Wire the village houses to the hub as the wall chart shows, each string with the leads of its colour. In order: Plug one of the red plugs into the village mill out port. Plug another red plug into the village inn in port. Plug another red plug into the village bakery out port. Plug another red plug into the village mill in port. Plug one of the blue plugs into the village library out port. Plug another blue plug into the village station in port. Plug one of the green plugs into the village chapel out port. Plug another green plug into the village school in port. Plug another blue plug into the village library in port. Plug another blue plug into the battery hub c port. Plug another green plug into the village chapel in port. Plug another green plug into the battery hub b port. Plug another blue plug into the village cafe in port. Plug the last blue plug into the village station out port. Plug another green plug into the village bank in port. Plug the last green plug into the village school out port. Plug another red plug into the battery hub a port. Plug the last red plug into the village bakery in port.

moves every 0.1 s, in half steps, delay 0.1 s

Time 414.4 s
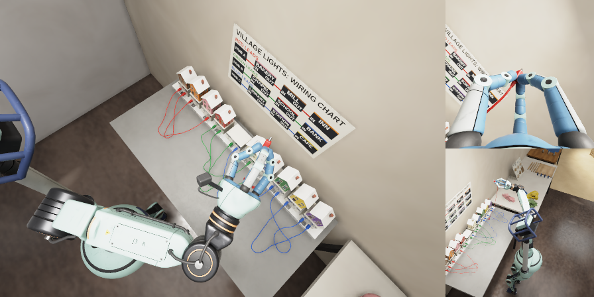C570 R527614289551477583573460445004t500486645i503502642m491507644e411643259

Rt499515492
Rt499515492
Rt499515492
Rt499515492
Rt499515492m516481485
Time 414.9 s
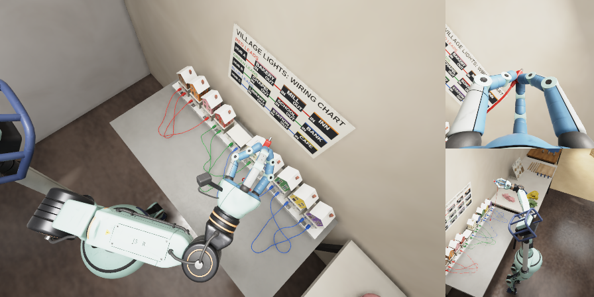C570 R527614289551477583573460445004t500486645i504502642m491507644e411643259

Rt499515492
Rt499515492
Rt498515492i499500500
Rt498515492
Rt498515492
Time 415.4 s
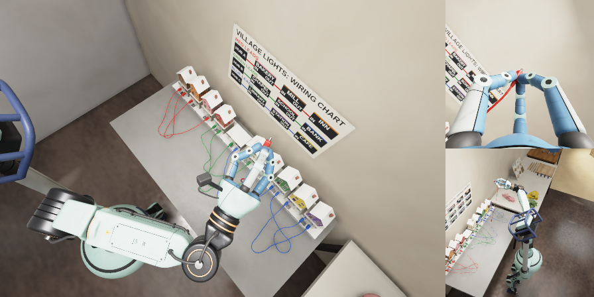C570 R527614289551477583573460445004t500486645i504502642m491507644e411643259

Rt498515492
Rt498515491
Rt498515491
Rt498515491
Rt498515491
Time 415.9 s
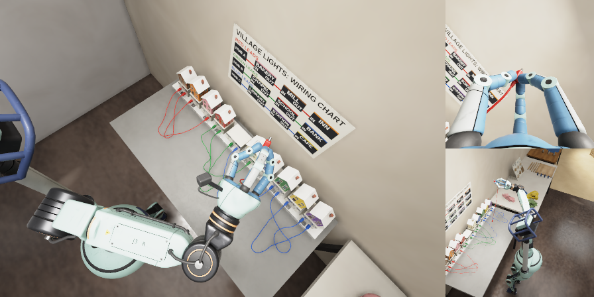C570 R527614289551477583573460445004t500486645i504503643m491507644e411643259

Rt498515492
Rt498515492
Rt498515492
Rt498515492
Rt498516492
